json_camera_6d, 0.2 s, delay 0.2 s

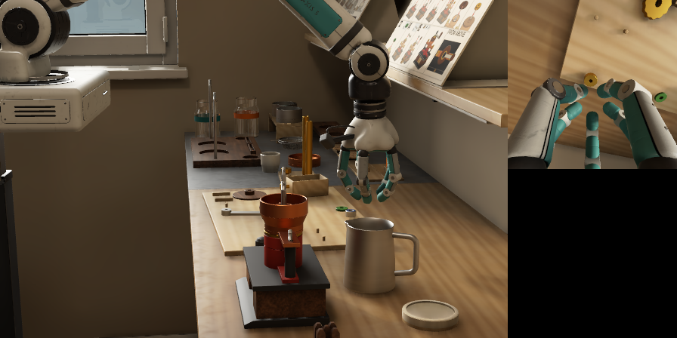R 222 44 1573, 5 95 29, 40 -29 87, 31, tips 0 -23 147, 22 -7 147, 14 19 147, -14 19 146, -22 -7 147. Base. Camera 488, -1 -97 -22
{"arm": {"position": [0.222, 0.044, 1.573], "rotation": [-0.915, -0.074, 0.396, 0.399, -0.289, 0.870], "gripper": 0.031, "thumb": [0.000, -0.023, 0.147], "index": [0.022, -0.007, 0.147], "middle": [0.014, 0.019, 0.147], "ring": [-0.014, 0.019, 0.146], "little": [-0.022, -0.007, 0.147]}, "base": [0.000, 0.000, 0.000]}

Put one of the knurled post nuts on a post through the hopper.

{"arm": {"position": [0.221, 0.063, 1.576], "rotation": [-0.916, -0.082, 0.394, 0.400, -0.291, 0.869], "gripper": 0.031, "thumb": [0.000, -0.024, 0.147], "index": [0.023, -0.007, 0.147], "middle": [0.014, 0.019, 0.147], "ring": [-0.014, 0.019, 0.147], "little": [-0.023, -0.007, 0.147]}, "base": [0.000, 0.000, 0.000]}
